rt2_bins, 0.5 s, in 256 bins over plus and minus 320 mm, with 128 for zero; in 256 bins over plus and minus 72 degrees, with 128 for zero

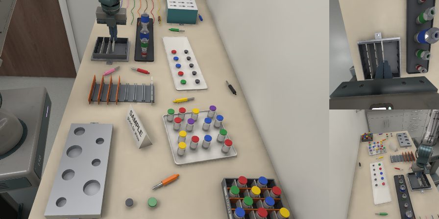R 430 424 69, 1 10 -99, 98 -18 -1, 1. Camera 404 -495 587, 20 66 -72, 97 -22 7

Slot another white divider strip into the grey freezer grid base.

0 128 127 125 128 128 128 255
